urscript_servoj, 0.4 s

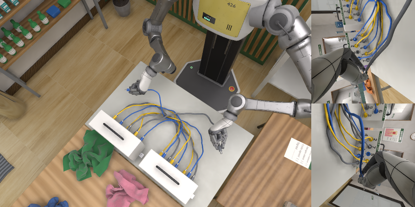R joints 9 24 -42 119 -34 -82 -3, 555 -242 127, 41 -72 -55, 86 50 -2, 1, tips 17 38 134, 17 62 136, 7 48 68, -12 47 60. L joints 34 65 -80 124 -23 -68 36, 569 300 127, 60 58 -55, -69 72 2, 1, tips 16 -38 134, 17 -62 136, 7 -49 68, -11 -46 60. Torso joints 794. Base. Camera 852 227 1252, -25 -26 -93, -56 83 -8
servoj([0.1601, 0.4256, -0.7387, 2.0780, -0.5851, -1.4251, -0.0511]) # right
rq_move(253) # right
set_thumb([0.017, 0.038, 0.134]) # right
set_index([0.017, 0.062, 0.136]) # right
set_middle([0.007, 0.048, 0.068]) # right
set_ring([-0.012, 0.047, 0.060]) # right
servoj([0.5979, 1.1422, -1.3925, 2.1669, -0.4013, -1.1900, 0.6328]) # left
rq_move(252) # left
set_thumb([0.016, -0.038, 0.134]) # left
set_index([0.017, -0.062, 0.136]) # left
set_middle([0.007, -0.049, 0.068]) # left
set_ring([-0.011, -0.046, 0.060]) # left
set_torso([0.794])
set_base([0.000, 0.000, 0.0000])

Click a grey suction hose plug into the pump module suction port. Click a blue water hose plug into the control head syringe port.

servoj([0.2113, 0.5715, -0.7378, 2.0973, -0.3381, -1.1634, -0.1384]) # right
rq_move(255) # right
set_thumb([0.021, 0.074, 0.116]) # right
set_index([0.025, 0.025, 0.116]) # right
servoj([0.6845, 1.1717, -1.3972, 2.0511, -0.4020, -0.8150, 0.5961]) # left
rq_move(255) # left
set_thumb([0.021, -0.075, 0.116]) # left
set_index([0.025, -0.025, 0.115]) # left
set_ring([-0.011, -0.045, 0.061]) # left
set_base([0.000, 0.000, -0.0001])
